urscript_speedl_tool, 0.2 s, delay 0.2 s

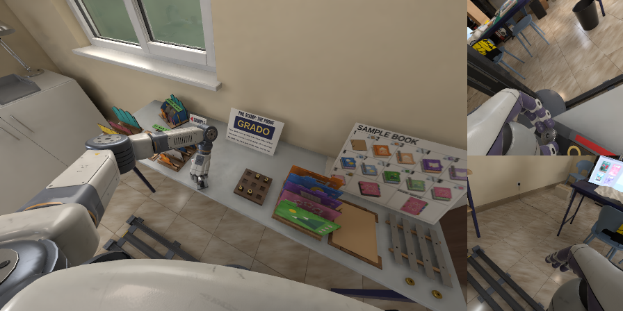R 656 471 -285, 38 92 -6, -15 0 -99, 96, tips 15 -12 123, 21 106 124, 4 106 125, -13 107 122, -28 104 102. L -157 627 388, 0 100 0, 30 0 95, 19, tips 15 -30 124, 24 -63 125, 6 -64 125, -10 -43 56, -22 -41 51. Base. Head 10 50. Camera 1427, 0 77 64, 100 0 0

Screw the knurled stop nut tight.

speedl(in_tool([0.000, 0.000, 0.000, 0.00, 0.00, 0.00]), a=5) # right
rq_move(0) # right
set_thumb([0.000, 0.000, 0.000]) # right
set_index([0.000, 0.000, 0.000]) # right
set_middle([0.000, 0.000, 0.000]) # right
set_ring([0.000, 0.000, 0.000]) # right
set_little([0.000, 0.000, 0.000]) # right
speedl(in_tool([-0.001, 0.001, 0.000, -0.01, 0.00, -0.05]), a=5) # left
rq_move(202) # left
set_thumb([0.008, 0.058, 0.010]) # left
set_index([0.005, -0.022, 0.003]) # left
set_middle([0.000, -0.032, 0.008]) # left
set_ring([0.000, 0.000, 0.000]) # left
set_little([0.000, 0.000, 0.000]) # left
set_base([0.000, 0.000, 0.00])
set_head([0.00, 0.00])
